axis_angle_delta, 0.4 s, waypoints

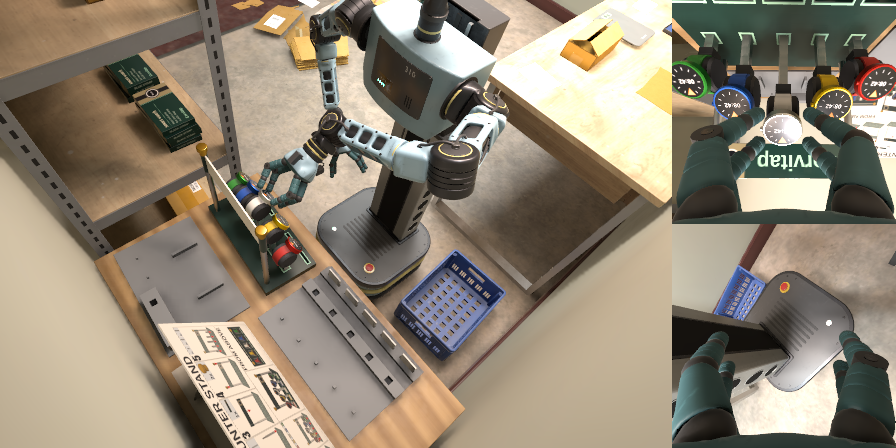R 63 -168 562, 6 61 -79, 63 -64 -45, 112, tips 19 -66 131, 19 66 131, -19 66 131, -19 -66 131. L 545 41 1028, 81 -4 -58, 5 100 0, 39, tips 19 27 131, 19 -28 131, -19 -29 131, -19 29 131. Base. Camera 860 562 1880, -39 -36 -85, -78 62 9

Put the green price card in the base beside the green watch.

right position: 0.0 0.0 0.0; rotation: -0.68 -0.73 0.04 0.2; thumb: 0.0 0.0 0.0; index: 0.0 0.0 0.0; middle: 0.0 0.0 0.0; ring: 0.0 0.0 0.0
left position: -4.2 4.6 0.4; rotation: 0.00 1.00 0.08 5.2; gripper: 5.0; thumb: 0.0 0.6 0.0; index: 0.0 -0.6 0.0; middle: 0.0 -0.4 0.0; ring: 0.0 0.4 0.0
base: 0.0 0.0 0.0
